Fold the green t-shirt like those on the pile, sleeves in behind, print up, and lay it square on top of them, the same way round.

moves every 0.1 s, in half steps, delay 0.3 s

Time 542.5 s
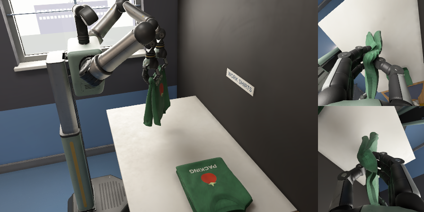C529 R479665622500600500406500535006t500490642i523509645m500514646r477509645e477576550 L497667668500600500594500466006t500509642i523493644m500485647r477490645e436570709

R477498511500524500500 L513500487500526500500
R477498511500524500500 L511498489500524500500
R480498511500522500500 L509498489499520499500
R481498510501518501500 L507498490499518499500
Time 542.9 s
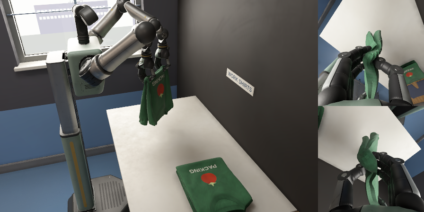C529 R474665624500600500416500554006t500490642i523509645m500514646r477509645e478576552 L501667666500600500585500447006t500509642i523493644m500485647r477491645e438570704

R483498511501516501500e500496511 L507498490500518500500
R486498508500516500500 L504498490500516500500
R487498507500514500500 L503498492500514500500
R489498508500512500500 L502498493500512500500
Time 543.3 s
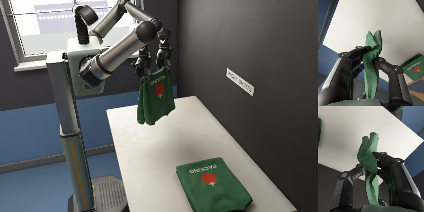C529 R470665627499600500425499566006t500490642i523509645m500514646r477509645e478575554 L503667664500600500575500434006t500509642i523493644m500485647r477491645e439570701

R490498507500510500500 L502498493500510500500
R493498504500508500500 L501498496500508500500
R493498504500506500500 L500498497499506499500
hold
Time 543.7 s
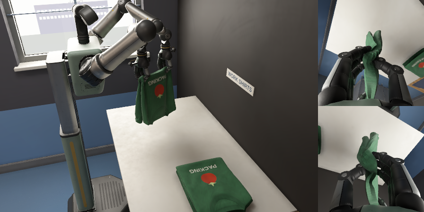C529 R468665628500600500432500573006t500490642i523509645m500514646r477509645e478575556 L505667662500600500568500427006t500509642i523493644m500485647r477491645e440569698

L499498499500502500500
hold
R497498500501502499500
hold
